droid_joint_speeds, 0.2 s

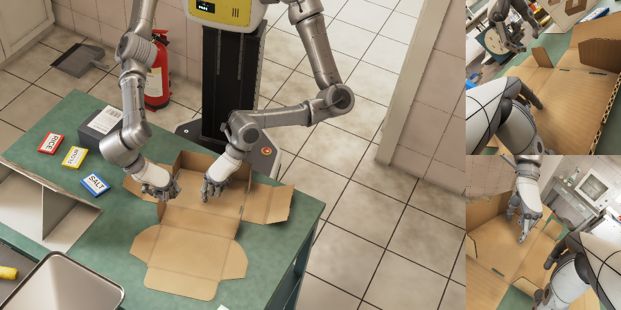R joints 75 4 -25 27 72 -80 -71, 766 24 910, -1 1 -100, -7 100 1, 22, tips 15 24 122, 17 77 123, 6 47 80, -11 43 72. L joints 33 40 -48 107 32 -64 34, 643 157 838, 1 0 -100, -89 45 -1, 51, tips 11 -5 133, 16 -97 135, 6 -47 80, -11 -43 71. Torso joints 753. Base. Camera 1778 466 2362, -64 -15 -75, -28 96 5

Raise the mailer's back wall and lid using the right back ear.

[0.15, 0.17, -1.43, -0.03, 1.41, 0.30, 0.01, 0.79, 0.000, 0.000, 0.000, 0.000, 0.000, 0.000, 0.000, 0.000, 0.000, 0.000, 0.000, 0.000, -0.01, -0.01, -0.01, -0.02, 0.00, 0.02, -0.01, 0.51, 0.000, 0.000, 0.000, 0.000, 0.005, -0.001, 0.000, 0.000, 0.000, 0.000, 0.000, 0.000, -0.004, 0.000, 0.000, 0.00]
